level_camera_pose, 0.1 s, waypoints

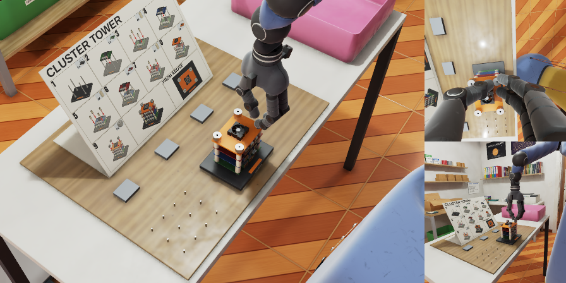R 106 936 822, -2 100 1, 71 2 -70, 4, tips 0 -14 177, 15 12 178, -15 12 178. Camera 1088, 0 78 62, 100 0 0
R527734456498600501571502430004t500500500i500500500m500500500

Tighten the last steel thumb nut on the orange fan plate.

R526734455498600500600502500003m500499499
